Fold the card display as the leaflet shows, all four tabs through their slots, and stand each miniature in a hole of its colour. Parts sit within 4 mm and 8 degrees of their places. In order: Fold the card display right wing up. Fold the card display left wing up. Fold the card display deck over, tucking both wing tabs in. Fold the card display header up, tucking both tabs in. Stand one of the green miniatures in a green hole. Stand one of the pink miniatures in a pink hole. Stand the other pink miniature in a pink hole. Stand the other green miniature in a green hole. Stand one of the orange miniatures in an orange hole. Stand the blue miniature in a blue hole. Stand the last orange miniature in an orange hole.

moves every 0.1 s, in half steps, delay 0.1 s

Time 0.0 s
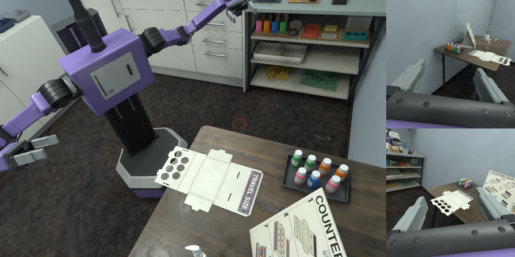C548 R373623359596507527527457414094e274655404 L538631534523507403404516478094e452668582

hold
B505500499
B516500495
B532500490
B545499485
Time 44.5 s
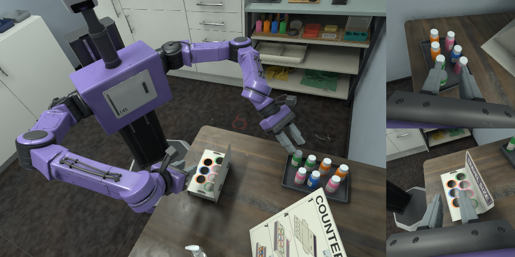C548 R469653347539564566586500450034e372613347 L559664364551562440424500435034e526642480

R440458413
R443460416500500500509
R448466427 L500500500
R458474440
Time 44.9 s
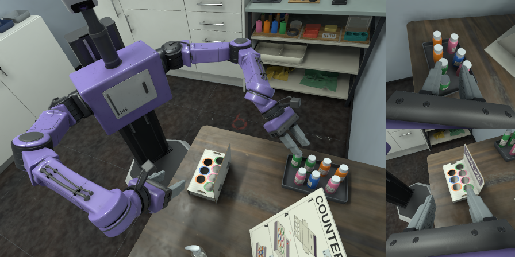C548 R459646332539564566587499450060e371613347 L560665364552562441425500434034e526642479

R475486463
R489494483
hold
hold
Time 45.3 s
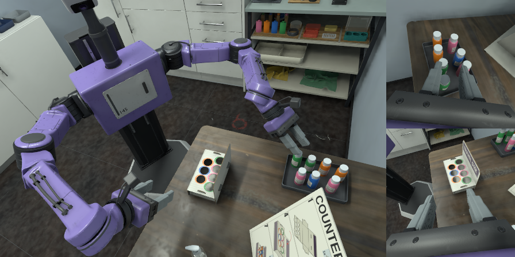C548 R455643326539564566587499450060e372614347 L560665364552562441425500434034e526642479

hold
hold
L499500501
L497498503
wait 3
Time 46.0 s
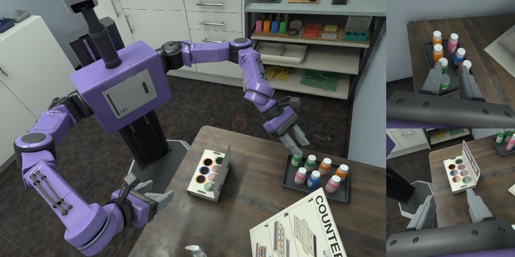C548 R455643326539564566587500450060e372614347 L560664364552562441425500434034e526642480

L504504504
L507508507
L507520507
L504528504
L501534501
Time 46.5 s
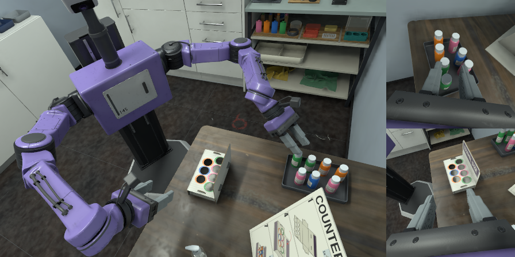C548 R455643326539564566587500450060e372614346 L560666365552562441425500434034e526642480

L500532500
L499528501
L500522500
L500514500
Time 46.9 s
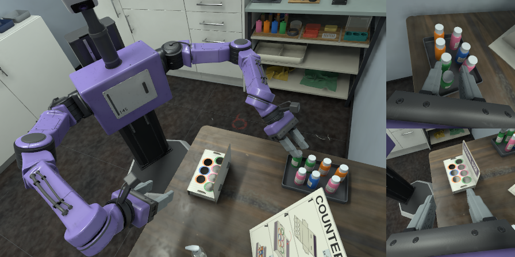C548 R455643326539564566587500450060e372614347 L561671365552562441425500434034e526644481

L500508500
hold
hold
hold
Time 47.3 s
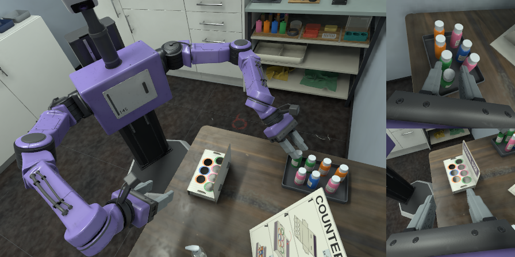C548 R455643326539564566587500450060e372614347 L561673365552562441425500434034e526645481

L500500500500500500466
hold
hold
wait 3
L500472500
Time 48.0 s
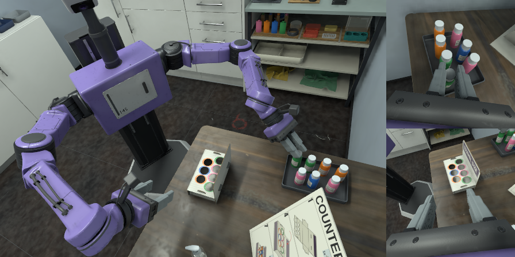C548 R455643326539564566587500450060e372614347 L561673365552562441425500434021e526645481

L500440500
L496400501
L486384506
L456394518500494500500
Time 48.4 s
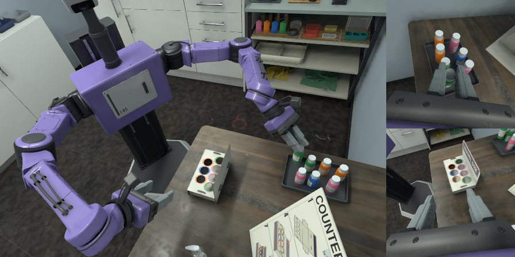C548 R455643326539564566587500450060e372614346 L560663365552562441425500434021e526642481

L422422532500486500500e500468506
L394458543500480500500e500478511
L377482548501478499500e500484506
L371496551500478500500
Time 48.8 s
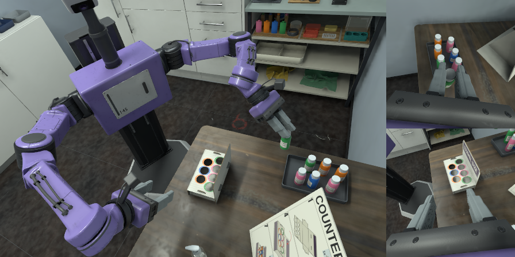C548 R455643326539564566587500450060e372614347 L547650370556561445430500429021e527636482

L369502553500478500500
L369502553500478500500
L368504551500478500500
L367504541501478501500
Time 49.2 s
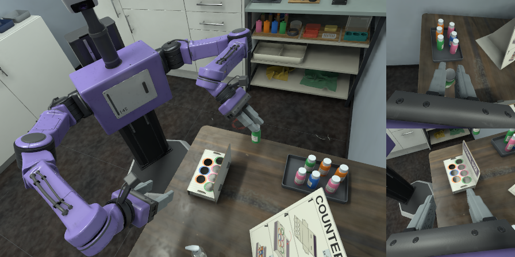C548 R455643326539564566587500450060e372614346 L525650379563561452439500421021e526632481

L365504526501478501500
L374504486501478501500
L387504448501478499500
L410506409501478499500
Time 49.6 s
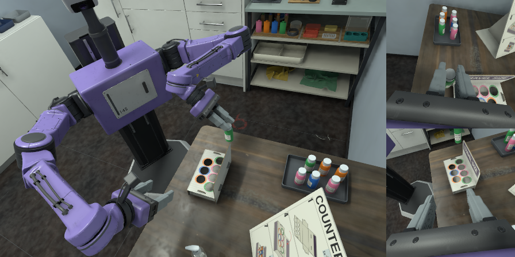C548 R455643327539564566587500450060e372614346 L504650382568561460450500414021e523623469

L432504385500480500500
L447504372499482501500
L454506371497486500500
L460522379
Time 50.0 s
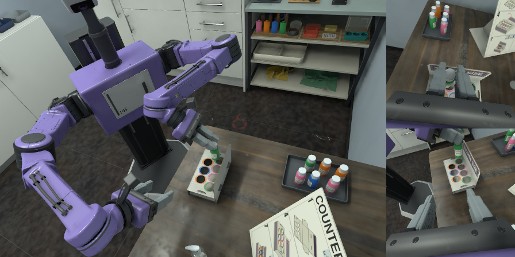C548 R455643326539564566587500450060e372614346 L492651363573561470461501408021e511617444

L464538395499496499500
L477550425e455548446
L488554459e478546469
L496540484e497536489
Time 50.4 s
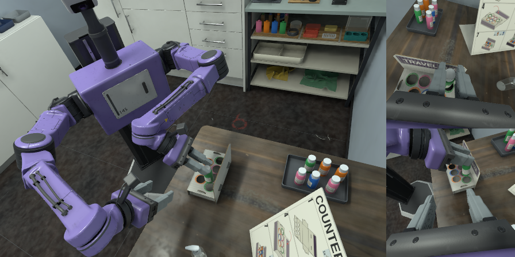C548 R455643326539564566587499450060e372614346 L486657347574561472465501406021e497621429

L499522496
hold
hold
hold
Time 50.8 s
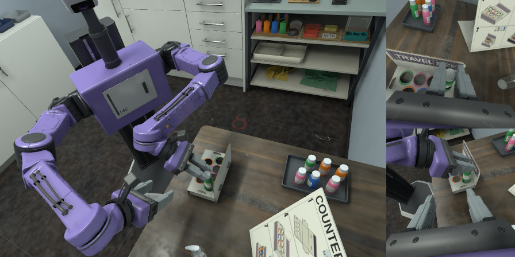C548 R455643326539564566587500450060e372614347 L486661345574561472464500407021e497626427

hold
hold
hold
L501498501
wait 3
L500504500499502501500
L497510500499504501500
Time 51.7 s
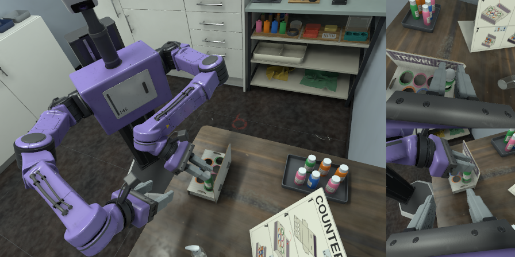C548 R455643326539564566587500450060e372614346 L486661346574561472464500407021e497626427

L499518501
L499522501
L500532500
L500540500
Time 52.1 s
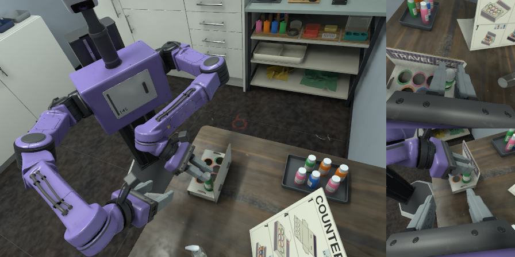C548 R455643326539564566587500450060e372614346 L486664346573561470462500407021e498628428

L500544500
L500542500
L500534500
L499524501
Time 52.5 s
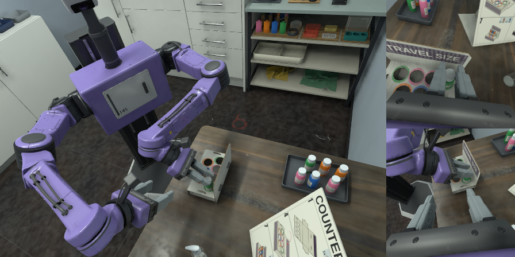C548 R455643326539564566587500450060e372614346 L486670345573561470462500407021e498631427

L499516501
L499510501500500500510
L500504500500500500507
hold
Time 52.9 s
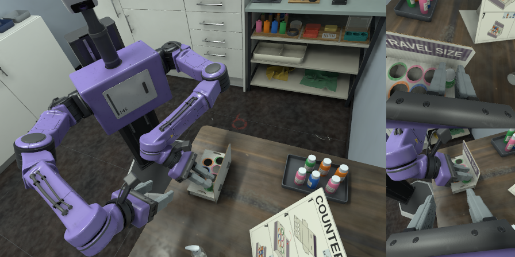C548 R455643326539564566587500450060e372614346 L486674346573561470462500407030e498633427

hold
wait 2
L500472500
L504440501500502500500
L524408502500506500500
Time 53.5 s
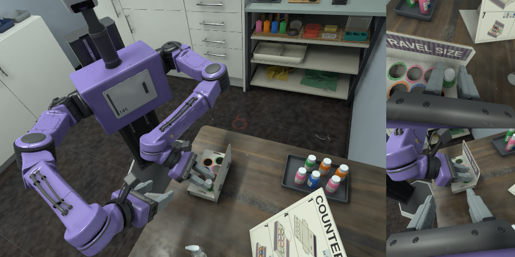C548 R455643326539564566587500450060e372614346 L486673345573561470462500407028e498633427

L551396503500512500500
L579398504500516500500
L603410505500520500504
L620430505500522500500
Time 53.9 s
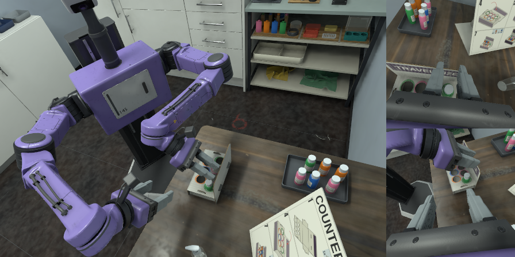C548 R455643326539564566587499450060e372614346 L493657346571561466457500410028e503626432

L630450507500522500500
L636472507500522500500
L639486507500522500500e552544570
L641500507500522500500
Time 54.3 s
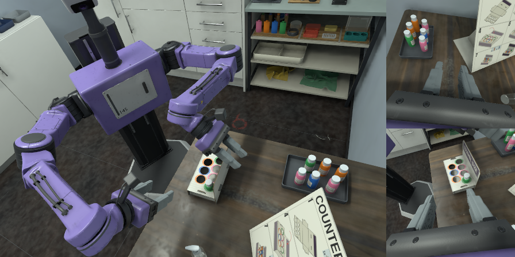C548 R455643326539564566587499450060e372614346 L516647347565562456444500417032e516629447

L641510507500522500500
L637528508499522499500
L630542507499522499500
L616562507499520499500
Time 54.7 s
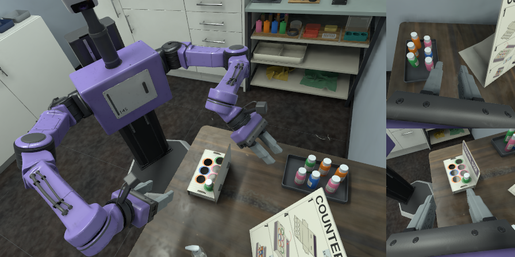C548 R455643326539564566587499450060e372614346 L540649347559562448434500425032e521637457

L599574504500518500500
L574574503500514500500
L551562503
L527538502
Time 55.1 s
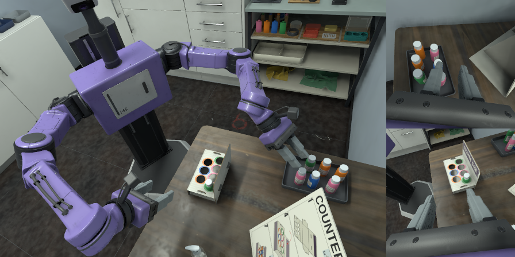C548 R455643326539564566587499450060e372614346 L556659348554562443428500431032e523642461

hold
hold
hold
hold
hold
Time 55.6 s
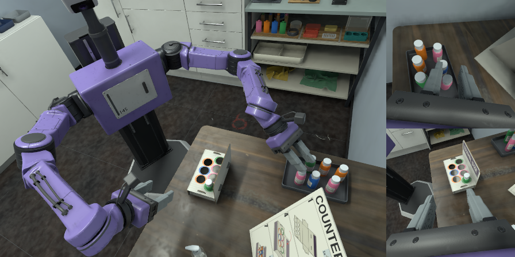C548 R455643326539564566587500450060e372614346 L559664348553562442427500432032e523645462

hold
L499500499
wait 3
L499514501
L499528501
L499540501
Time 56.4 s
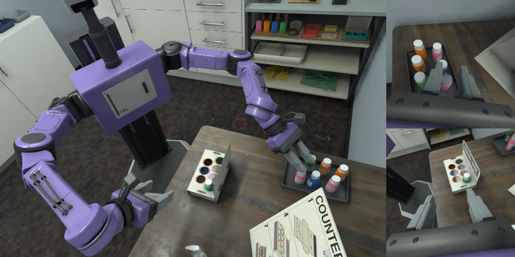C548 R455643326539564566587500450060e372614346 L559664348553562442427500432032e523645462

L500540500
L500532500
L500524500
L501516501
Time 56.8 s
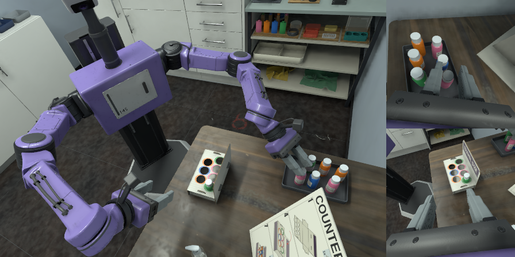C548 R455643326539564566587500450060e372614346 L559672348553562442427500432032e523648463

L501510501
hold
hold
hold
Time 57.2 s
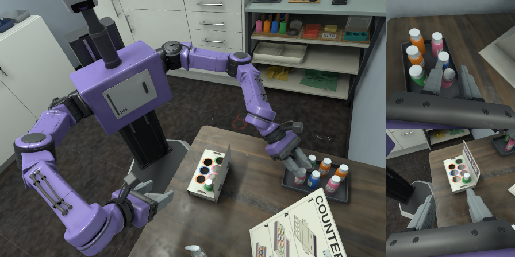C548 R455643326539564566587500450060e372614346 L559673348553562442427500432032e523648463

L499500499500500500468
hold
hold
hold
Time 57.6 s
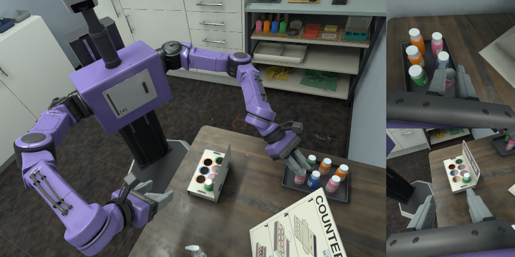C548 R455643326539564566587499450060e372614346 L559673348554562442427500432021e523648463

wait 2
L500472500e500494497
L499442501e500486494
L497404503e501468493
L490386507500498500500
L467394524500494500500
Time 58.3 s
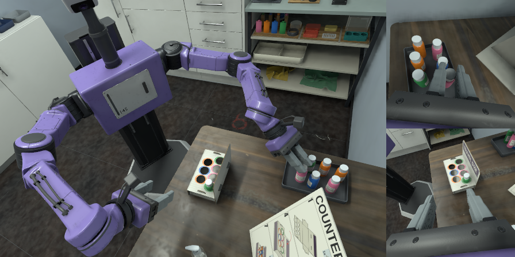C548 R455643326539564566587500450060e372614346 L559666348553562442426500432021e523646462

L439416543500488500500
L410452563500482500500
L396478574500480500500
L390496577500478500500
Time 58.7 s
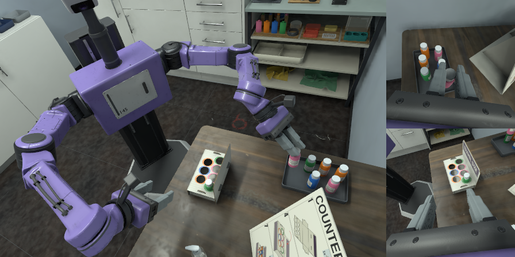C548 R455643326539564566587500450060e372614346 L550650354557561445430500428021e524639465

L389504578501478501500
L389504578501478501500e503478517
L388504580501480501500
L388502580501480501500
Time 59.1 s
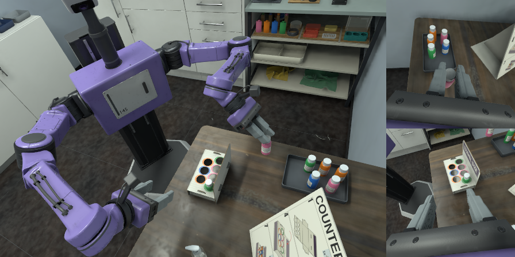C548 R455643326539564566587500450060e372614346 L532650367563561452439500420021e525634471

L386504575501478501500
L381502558501478501500
L378504533500478500500
L390504482501478499500
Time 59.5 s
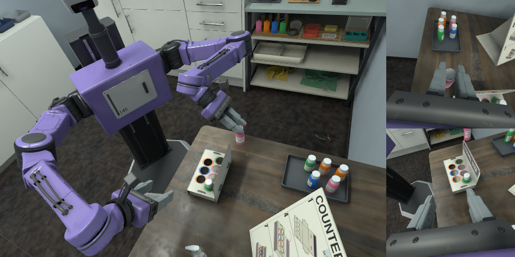C548 R455643326539564566587500450060e372614347 L510650381568561460450499413021e523625466

R499500499 L409506436501480499500
L430506398501482501500
L446508382500486500500
L460522385499492501500
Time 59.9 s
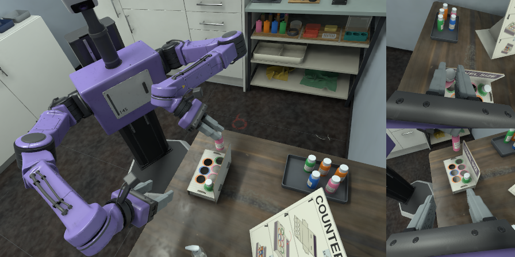C548 R455643326539564566587499450060e372614347 L496651373573561469460500408021e515619450

L468540399
L478554432
L488554462
L496538484
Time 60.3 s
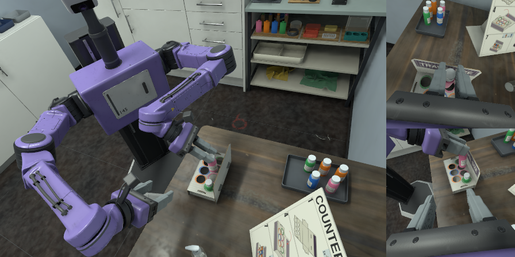C548 R455643326539564566587499450060e372614347 L490656356574562472464500407021e504622435

L499520496
L500506500500500500500
hold
hold
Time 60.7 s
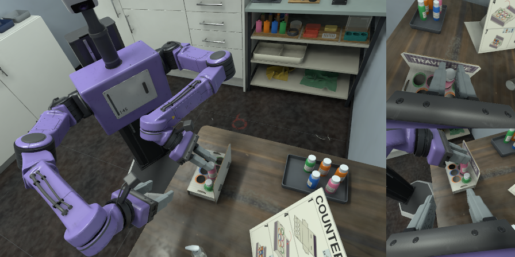C548 R455643326539564566587499450060e372614347 L489661354573562471464500407021e504626433

hold
L500506500500502500500
L497512500e504514501
L497518500e503522497
L499522501e501522496
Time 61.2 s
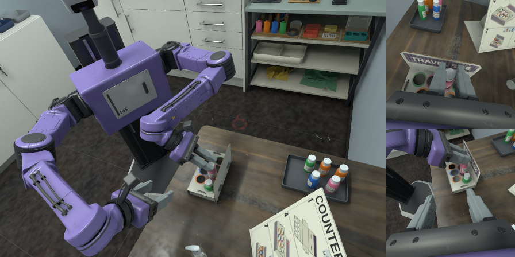C548 R455643326539564566587500450060e372614347 L489662354573562471463500407021e504627433

L500530500e501522496
L500540500e504520501
L500544500e503522500
L500542500e501524499
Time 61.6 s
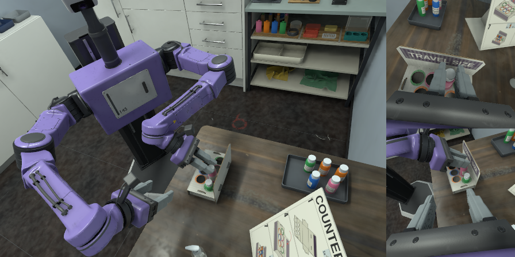C548 R455643326539564566587500450060e372614346 L489666354573562471463500407021e504630433

L499534501
L499526501
L499516501
L500508500500502500510
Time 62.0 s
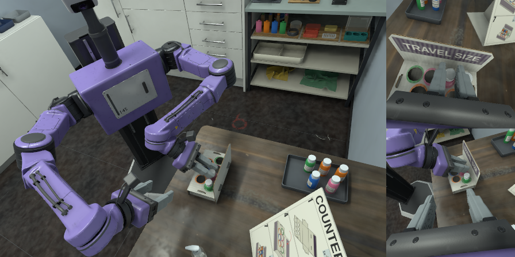C548 R455643326539564566587499450060e372614346 L489673354573562471463500407021e505634432

L500504500500502500507
hold
hold
hold
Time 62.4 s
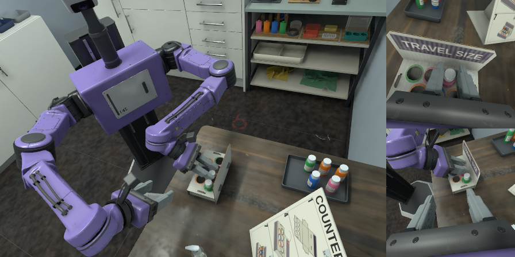C548 R455643326539564566587500450060e372614346 L489674354573562470462500407028e505634433

hold
L501472501
L503448506
L510428530
L518432561500504500500
L530452594500508500500
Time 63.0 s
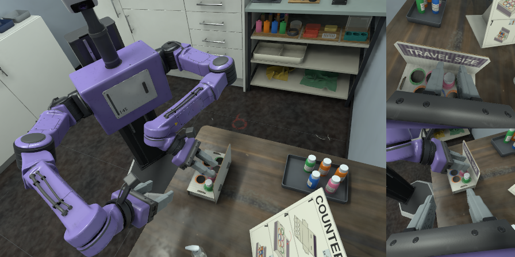C548 R455643326539564566587500450060e372614346 L490666356573562470462500408028e507628436

L537474615500510500500
L546490623500512500500
L556496616501512499503
L578498586503514500500
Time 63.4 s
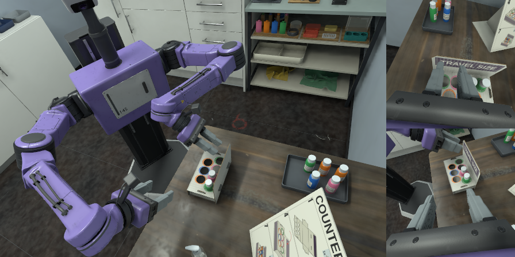C548 R455643326539564566587500450060e372614346 L495661372571561465456499410028e516626449

L601498546503514500500
L616500498501514501500e529552592
L618500463500514500500e514548554
L616500442500514500500e505540526
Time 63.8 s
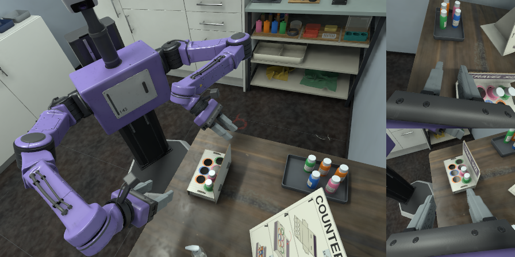C548 R455643326539564566587499450060e372614346 L510660382568562460449500414031e525632470

L615498432501514499503e504532513
L614498430499514499500e500528500
L614498430499514499500e499526490
L614500430499514499500
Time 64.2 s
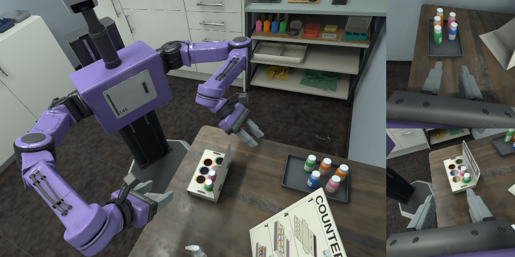C548 R455643326539564566587499450060e372614346 L530660371564562455442501418034e526638473

L614500427500516500500
L614498427497516500500
L612498429497516500500
L614500430497516500500
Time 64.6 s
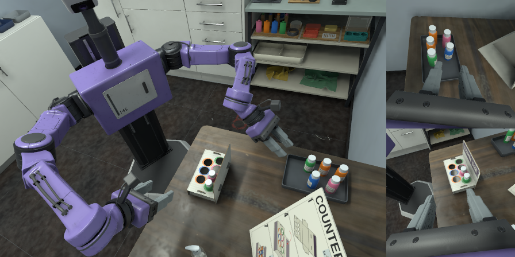C548 R455643326539564566587499450060e372614346 L549660359560562450436501424034e525641469

L611500430499516499500
L607508432499514499500
L598512437499512499500
L580518450
